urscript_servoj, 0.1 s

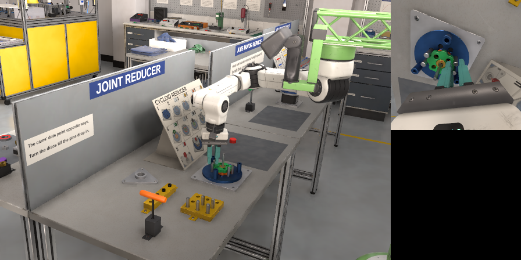R joints 44 83 -100 114 -101 84 -39, 697 90 916, 0 0 -100, 94 35 0, 17. Torso joints 431. Base. Camera 364 1418 1570, 27 -89 -36, -95 -31 4
servoj([0.7641, 1.4526, -1.7443, 1.9983, -1.7557, 1.4647, -0.6739])
rq_move(208)
set_torso([0.431])
set_base([0.000, 0.000, 0.0000])

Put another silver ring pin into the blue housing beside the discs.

servoj([0.7402, 1.4926, -1.6975, 2.0092, -1.6994, 1.4909, -0.6981])
rq_move(194)
set_base([0.000, 0.000, 0.0002])
